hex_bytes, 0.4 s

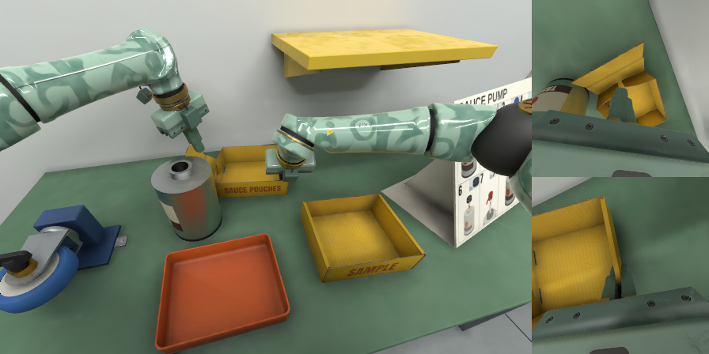R 52 385 443, -3 87 49, 100 0 6, 6. L -171 297 453, 15 98 13, 58 -19 79, 0. Base. Camera 412, 0 66 75, 100 0 0

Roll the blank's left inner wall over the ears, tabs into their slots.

800800800800800800FFF9CB69776E717777B52FFF800800800
